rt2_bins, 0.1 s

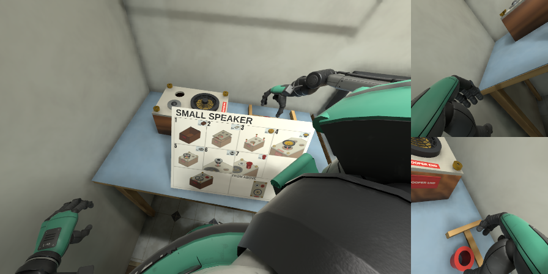R 345 -602 127, -1 0 -100, 99 -16 -1, 72, tips 15 3 124, 24 90 125, 6 91 125, -10 40 66, -22 39 60. L 370 167 39, 39 -15 -91, -84 35 -41, 46, tips 15 -17 124, 21 -77 125, 4 -77 125, -13 -77 121, -27 -79 109. Base. Head -35 48. Camera 96 -56 569, 49 -38 -79, -57 -82 4

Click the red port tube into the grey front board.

0 127 127 123 128 128 128 62 128 128 128 128 128 128 128 128 128 128 128 128 128 128 128 128 128 128 128 128 128 133 128 128 128 128 128 128 128 128 128 128 128 128 128 128 128 128 128 128 128 128
